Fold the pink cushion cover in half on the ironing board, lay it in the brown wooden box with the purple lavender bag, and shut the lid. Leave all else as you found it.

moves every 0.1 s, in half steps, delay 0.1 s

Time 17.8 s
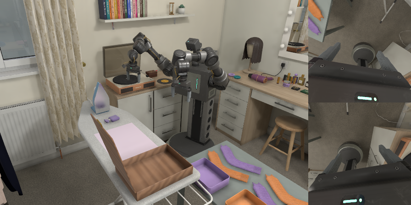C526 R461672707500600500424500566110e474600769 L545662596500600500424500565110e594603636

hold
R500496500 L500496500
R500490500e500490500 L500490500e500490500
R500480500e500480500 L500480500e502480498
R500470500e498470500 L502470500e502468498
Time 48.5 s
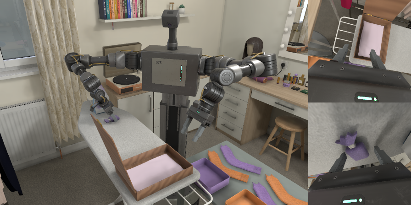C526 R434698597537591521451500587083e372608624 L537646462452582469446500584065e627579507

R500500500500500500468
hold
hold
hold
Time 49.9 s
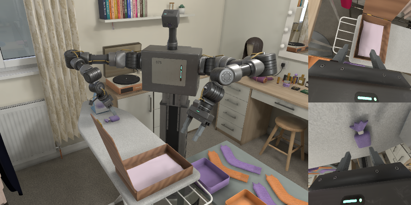C526 R436683589537591520451500587055e372603621 L537646463452582469446500584065e627579507

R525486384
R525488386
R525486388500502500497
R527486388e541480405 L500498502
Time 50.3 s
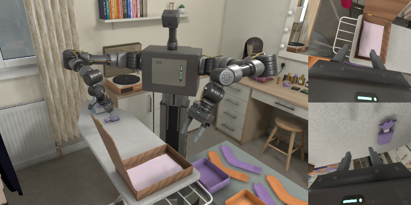C526 R441680566537591521451499587049e377597599 L537646462452582469446500584065e627579507

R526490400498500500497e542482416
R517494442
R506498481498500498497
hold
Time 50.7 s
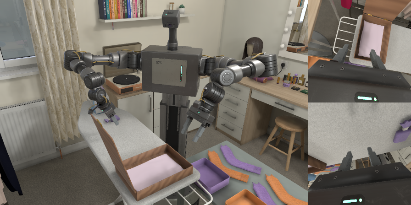C526 R445678550536591521451499587047e385594583 L537646462452582469446500584065e627579508

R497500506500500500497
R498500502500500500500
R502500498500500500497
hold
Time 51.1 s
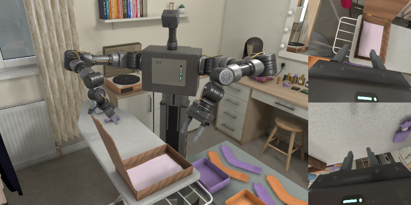C526 R445678550537591521452500588037e384594583 L537646462452582469446500584065e627579507

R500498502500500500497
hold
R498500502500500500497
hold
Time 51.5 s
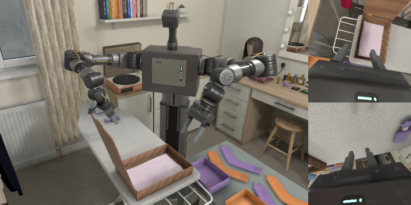C526 R445678550537591521452500588031e384594583 L537646462452582469446500584065e627579507

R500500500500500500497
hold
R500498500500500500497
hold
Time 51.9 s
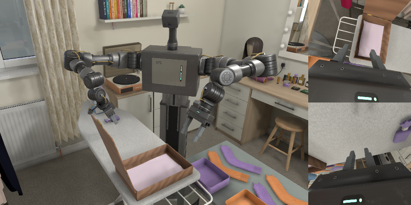C526 R445678550537591521452500588025e384594584 L537646462452582469446500584065e627579507

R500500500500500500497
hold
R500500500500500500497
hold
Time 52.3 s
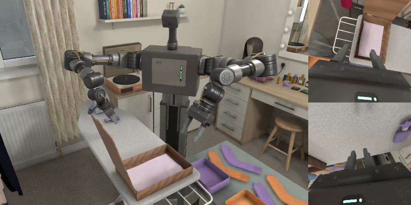C526 R445678550537591521452500588019e384594583 L537646462452582469446500584065e627579507

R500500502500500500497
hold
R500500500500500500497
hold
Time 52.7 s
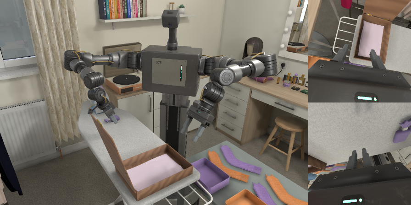C526 R445678550537591521452500588013e384594584 L537646462452582469446500584065e627579507

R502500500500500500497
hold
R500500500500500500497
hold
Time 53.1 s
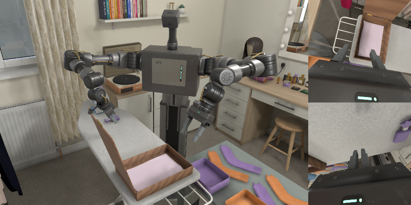C526 R445678550537591521452500588005e384594583 L537646462452582469446500584065e627579507

R498500502500500500534
R491502527
R477508565500498500540
R465512597498496502540
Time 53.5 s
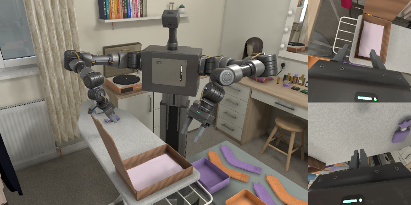C526 R444678552537591521452500588006e383594585 L537646462452582469446500584065e627579508

R459514612498494502540
R457516616500494502537
R461516611500496500536
R462514605500496500500
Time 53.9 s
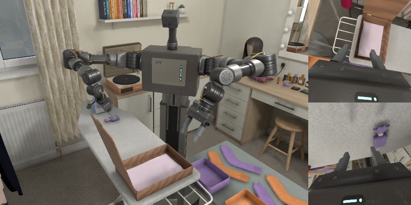C526 R435682575535591521448500586071e376598603 L537646462452582469446500584065e627579507

R467512595500496502500
R476510567
R490504531
hold
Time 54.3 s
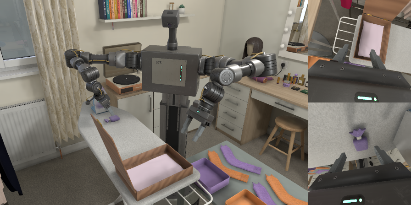C526 R430684592534591521447500585085e372602624 L537646463452582469446500584065e627579507

hold
hold
R500500500
hold
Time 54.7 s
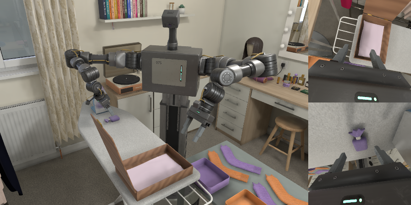C526 R430684592534591522447500585085e372602624 L537646462452582469446500584065e627579507

hold
R500500500
hold
hold
